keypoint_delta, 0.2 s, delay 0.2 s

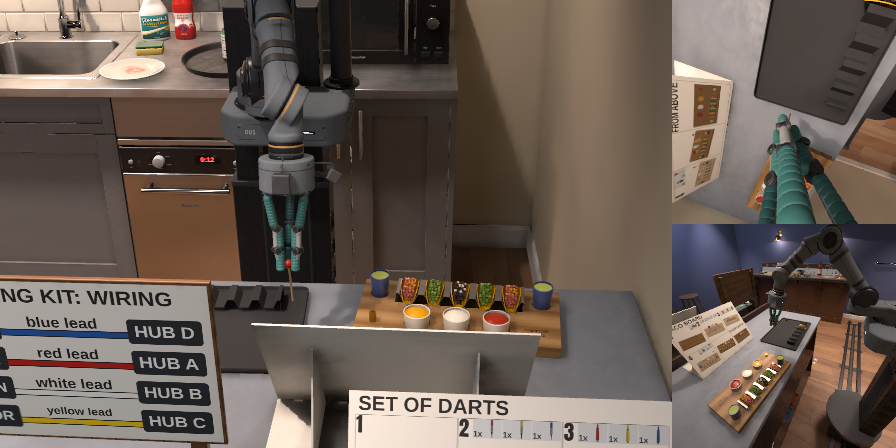R -112 868 1455, -2 97 -23, -82 12 57, 15. Base. Camera 1917, -1 48 88, 100 3 0

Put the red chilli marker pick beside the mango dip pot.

R597499511488501510514497492
